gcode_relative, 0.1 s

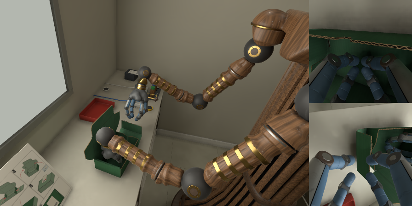R 660 -178 148, 8 43 -90, 81 50 31, 41, tips 0 -30 179, 30 0 179, 0 31 179, -31 0 179. L 699 28 25, -8 -43 -90, -56 76 -32, 14, tips 0 16 178, 18 0 179, 0 -18 179, -17 0 179. Base. Camera 501 673 846, 4 -83 -56, -98 -13 12

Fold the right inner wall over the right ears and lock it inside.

T1 G91 G1 X-2.7 Y-5.0 Z-7.0 A3.2 B-0.7 C0.1 S41.5
T2 G91 G1 X-0.7 Y-0.2 Z0.5 A0.0 B0.0 C0.0 S34.5
